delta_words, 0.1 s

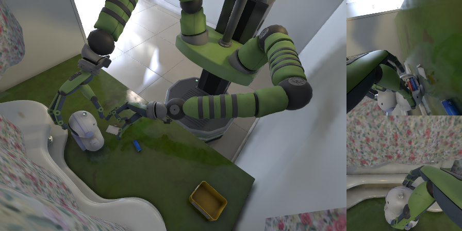R -237 497 306, 14 83 -54, -82 -21 -54, 96, tips 15 -14 144, 23 97 144, 6 97 144. L -162 584 333, -75 39 -53, 57 0 -82, 53, tips 16 7 144, 15 -90 144, 6 -34 81. Camera 644, 9 82 56, 99 -11 0

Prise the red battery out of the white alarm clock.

R left 1 down 2 near 2 tipaway 0 close 4t500500501i500495500m500495500 L left 4 down 2 near 3 tipaway 0 open 1t500501499i500500500m500500500
